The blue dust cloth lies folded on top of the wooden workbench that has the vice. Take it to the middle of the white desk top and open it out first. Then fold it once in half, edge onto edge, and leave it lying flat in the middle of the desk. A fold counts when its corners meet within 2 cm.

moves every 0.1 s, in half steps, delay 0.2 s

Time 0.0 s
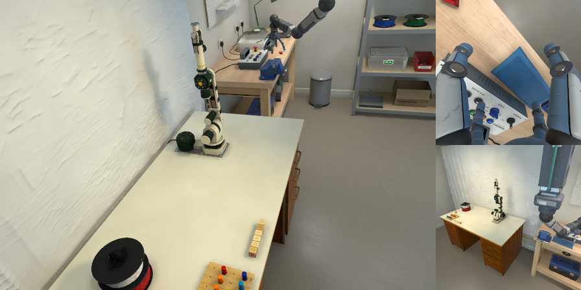C535 R597724914500600500465500406150t500414647i586500647m500586647r414500647e634680861

hold
Ri503500499r497500499
Ri511500495r489500495
Ri520500489r480500489
Ri519500489r481500489
Ri516500489r484500489
Ri511500491r489500491
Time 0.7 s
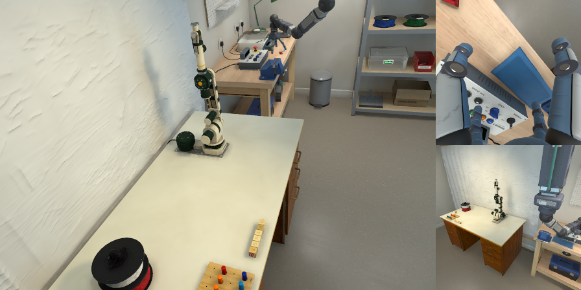C535 R597724914500600500465500406150t500414647i600500640m500586647r400500640e634680861

Ri507500494r493500494
hold
Rt500496498m500499500r499500499
Rt500499499m500496501r513500509
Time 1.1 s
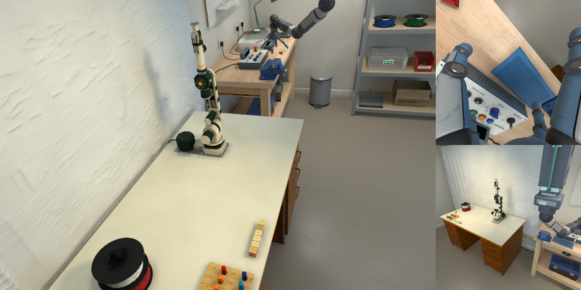C535 R597724914500600500465500406150t500414647i613500630m500586647r387500630e634680861

Rt500513504m500485504r513500510
Rt500524507m500485504r514500509
Rt500524506m500484503r514500508
Rt500521504m500484503r514500507
